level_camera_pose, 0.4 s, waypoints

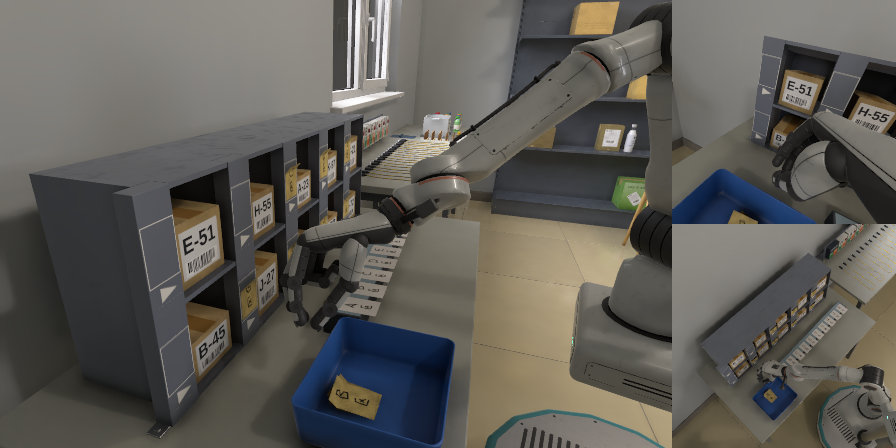R -35 363 541, -28 89 -35, -95 -21 23, 4, tips 21 54 176, 34 79 178, 9 80 178, -14 57 94, -30 55 85. Base. Camera 485, 0 36 93, 100 -1 0
R491591385472589465405479523004t500500500i500500500m500500500r500500500l500500500 B500500500

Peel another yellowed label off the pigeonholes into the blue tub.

R478587397434571475425440528004
